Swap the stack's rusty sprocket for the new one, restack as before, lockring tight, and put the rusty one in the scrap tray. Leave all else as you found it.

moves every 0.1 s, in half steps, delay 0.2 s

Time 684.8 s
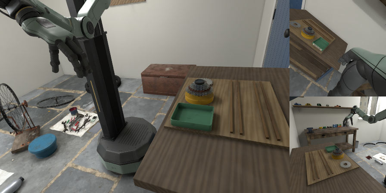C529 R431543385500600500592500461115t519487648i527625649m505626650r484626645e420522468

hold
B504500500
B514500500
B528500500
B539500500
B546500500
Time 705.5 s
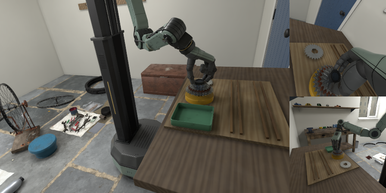C529 R550587431500600501599500514046t520523649i531587650m509588650r486550569e492549500

R501500502498572501500t499500500
R501500502498570501500r500500503
R500500500498568501500
R500500500498566501500r500500501
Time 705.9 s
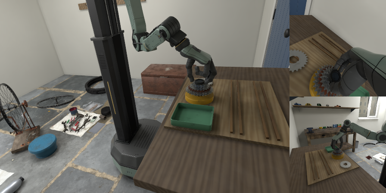C529 R550587431500600501592500462045t520524649i531588650m509589650r486548577e488555515

R503502500498564501500
R501502502498562501500
R500500500498564501500
R500500500500566500500
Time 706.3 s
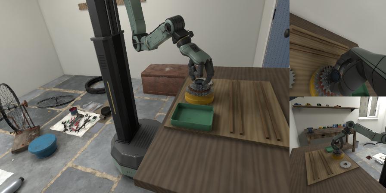C529 R550587431500600501556501417045t519524649i531588650m509589650r486548579e488557523

R502502499500564500500
R503502500500566503500
R501500502501572502500
R500500500501574502500
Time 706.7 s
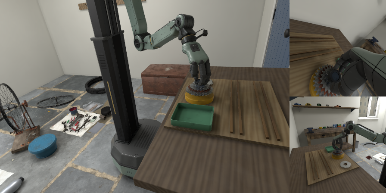C529 R550587431501600500510500400045t519524649i531588650m509589650r486548580e491557525

R502500499503578503500
R503500500503582503500
R501500502501580502500
R500500500501570502500
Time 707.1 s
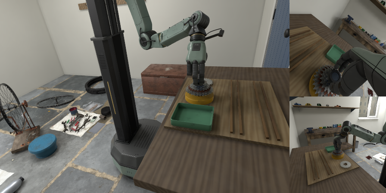C529 R550587431501600500454500411045t519524649i531588650m509589650r486548580e501553518

R500500500501550502500
R500498500501524502500
hold
hold
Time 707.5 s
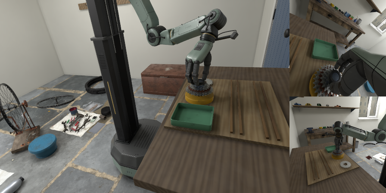C529 R550587431501600499416500446045t519524649i531588650m509589650r486548580e511548509

hold
Rt500503500i499497500m500496499
R500502500502498499500t500507500i499494500m500494499
Rt500510500i500491500
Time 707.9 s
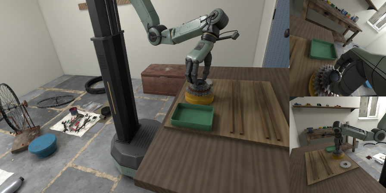C529 R550587431500600500415500448045t519524649i531588650m509588650r486548580e512547509

R500500500500494500500t500499500i500499500m500499500
R500500500500474500500t500504499i500499500m499499500
R500500500500454500500t501509498i499498499m499497499r500500497
R500500500500436500500t501512497i499495498m500495498r500500496
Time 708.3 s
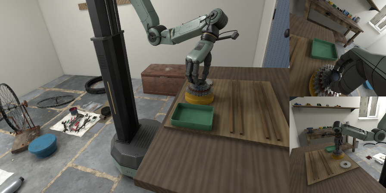C529 R550587431501600500417501443039t519526649i531584650m508585650r486548580e512547509

R498500501500422500500i499495499
R498500501499420498500t500512498i500494499m500494499r500500497
R500500500499424498500r500500497
R500500500499426498500r500500497
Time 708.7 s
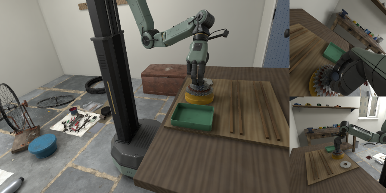C529 R550587431500600501450501414037t520528648i530584650m508584649r486549576e502553517

R500500500499430498500r500501497
R500500500499434498500r500501497
R500500500500434497500
R500500500500434497500t499512498r500501497
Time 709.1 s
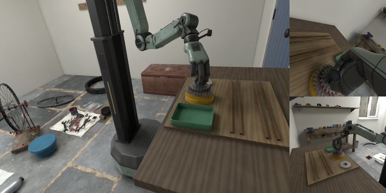C529 R550587431499600501511501401036t520528649i531583650m508584650r486549572e492556523

R500500500499436498500
R500500500499436498500
R500500500499436498500i499495499r500502499
R500500500502436499500
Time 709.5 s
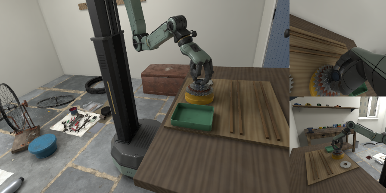C529 R550587431500600500552501415036t520528649i531583650m508584650r486550569e488557524

R500500500502432499500
R499500498499430498500
R500500500499426498500
R500500500500422500500
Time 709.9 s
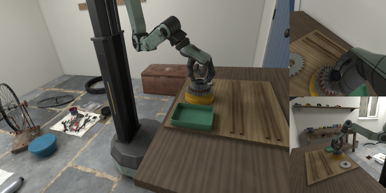C529 R550587431500600500590500457036t519528649i531583650m508584650r486552568e488555517

R502502499501418502500
R502502499501414502500
R500500500502410499500
R500500500502420499500
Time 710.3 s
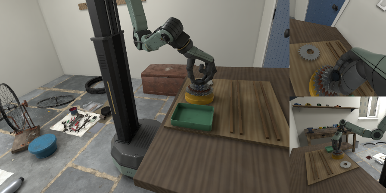C529 R550587431500600500599500516036t519528649i531583650m508584650r486552568e491550502

R502500499501434502500
R501500502501458502500
R501500502501482502500
hold
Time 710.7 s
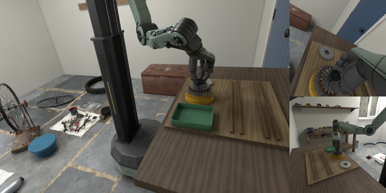C529 R550586431501600500575499566036t520528649i531583650m508584650r486552568e498541487

hold
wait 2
R501502502
hold
hold
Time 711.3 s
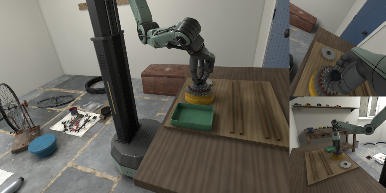C529 R550587431500600501573500569036t519528649i531583650m508584650r486552568e499539485

Rt499508498i499496499m501496498
R501502502500502500500t500502500i500499500m500499500
Rt500499500i500501500m500501500
R501500502500506500500
R501500502500524500500i500502500m500501500
R500502500500546500500t501500500m500502500
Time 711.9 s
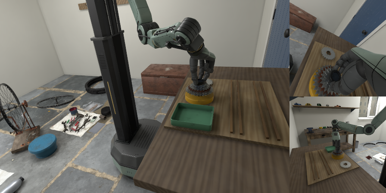C529 R550587431500600500574500568039t519526649i531584650m508585650r486552568e499539485

R500502500500568500500t501498500i500504500m500504500
R498500501500584500500t501497500i500503500
R500498503500588500500
R501500502500584500500r500498503
